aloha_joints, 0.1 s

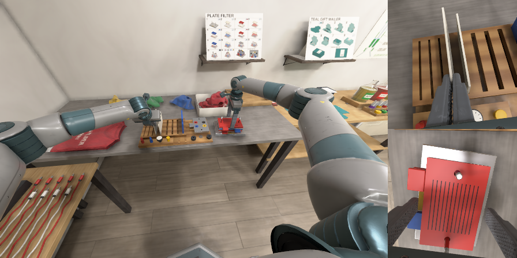R joints 88 48 -95 63 -88 83 -55, 720 -480 77, 0 0 -100, 94 -34 0, 114. L joints 87 18 -95 86 -125 66 -115, 795 11 115, 57 -12 -81, -21 -98 0, 3. Torso joints 675. Base. Head -18 41. Camera 138 -29 608, 71 -24 -66, -31 -95 0
[1.518, 0.319, -1.655, 1.505, -2.179, 1.147, -2.010, 0.03, 1.541, 0.832, -1.665, 1.101, -1.541, 1.454, -0.960, 0.89, 0.675, 0.000, 0.000, 0.000, -0.319, 0.712]

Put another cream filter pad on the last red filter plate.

[1.594, 0.366, -1.623, 1.637, -2.114, 1.240, -1.974, 0.00, 1.603, 0.822, -1.645, 1.091, -1.509, 1.535, -0.905, 0.94, 0.675, 0.000, 0.000, 0.000, -0.319, 0.712]
